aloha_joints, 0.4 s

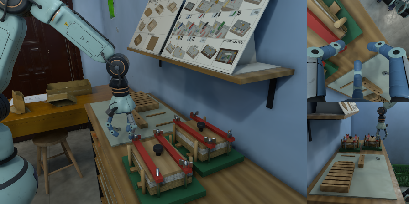R joints 36 15 113 6 46 -129, 343 -252 129, 0 0 -100, 1 100 0, 49, tips 0 -38 148, 26 15 146, -26 15 147. Torso joints 268. Base. Camera -60 -865 513, 63 70 -35, 73 -68 -4
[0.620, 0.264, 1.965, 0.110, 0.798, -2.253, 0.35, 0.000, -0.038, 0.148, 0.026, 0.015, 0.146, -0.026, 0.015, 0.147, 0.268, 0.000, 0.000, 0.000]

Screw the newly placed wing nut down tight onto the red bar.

[0.648, 0.283, 1.853, 0.109, 0.902, -2.272, 0.19, 0.000, -0.025, 0.145, 0.014, 0.008, 0.144, -0.013, 0.008, 0.144, 0.268, 0.000, 0.000, 0.000]
